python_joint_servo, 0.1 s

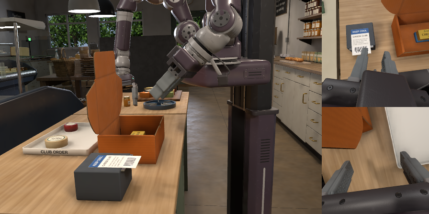R joints 7 21 46 105 70 26 39, 357 -134 115, 4 42 -91, 91 -39 -14, 94. L joints 71 14 26 125 -109 -48 9, 294 377 238, 64 -30 -71, -53 -84 -12, 30. Torso joints 777. Base. Camera 421 1082 351, -18 -96 -21, -98 19 -3
right.servo_j([0.131, 0.358, 0.804, 1.828, 1.219, 0.461, 0.685])
right.gripper.move(0.094)
left.servo_j([1.231, 0.253, 0.461, 2.182, -1.895, -0.835, 0.154])
left.gripper.move(0.030)
torso.move(0.777)
base.move(0.000, 0.000, 0.000)

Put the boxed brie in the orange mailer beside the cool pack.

right.servo_j([0.156, 0.515, 0.753, 1.680, 1.347, 0.528, 0.586])
left.servo_j([1.230, 0.249, 0.456, 2.185, -1.900, -0.837, 0.162])
torso.move(0.775)
